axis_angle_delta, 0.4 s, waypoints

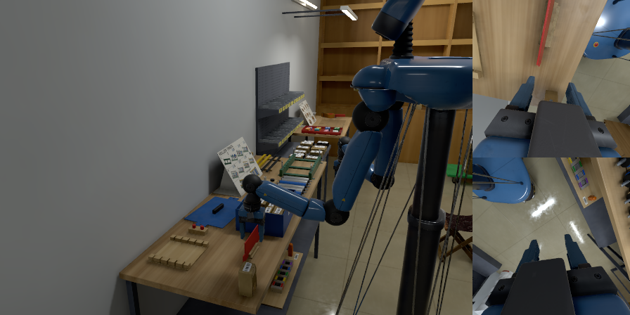R 303 -415 987, 1 -1 -100, 97 -25 1, 53. L 461 336 993, 1 0 -100, -97 -24 -1, 65. Base. Camera -124 1406 1700, 50 -82 -30, -86 -51 -2

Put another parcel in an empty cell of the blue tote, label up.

right position: 0.0 0.0 0.0
left position: -5.0 13.4 -0.3; rotation: 0.17 0.68 0.72 0.7
base: 0.0 0.0 0.0
